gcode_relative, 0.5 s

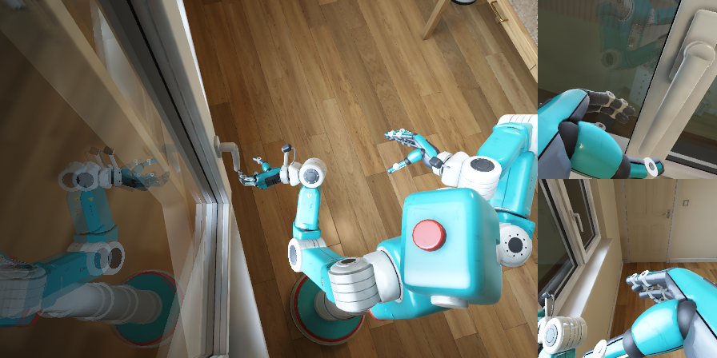R 243 15 1536, 24 79 -56, 95 -31 -3, 63, tips 10 -8 81, 14 69 82, 3 70 83, -8 70 80, -19 69 68. L 360 283 1350, 77 52 -38, 54 -84 -4, 42, tips 9 -3 82, 14 -54 82, 2 -55 83, -7 -22 48, -13 -21 50. Camera 5 324 2214, 34 -9 -94, -26 -97 0

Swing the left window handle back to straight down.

T1 G91 G1 X0.2 Y-1.1 Z0.0
T2 G91 G1 X-28.8 Y-19.2 Z13.8 A0.0 B0.0 C0.0 S41.8
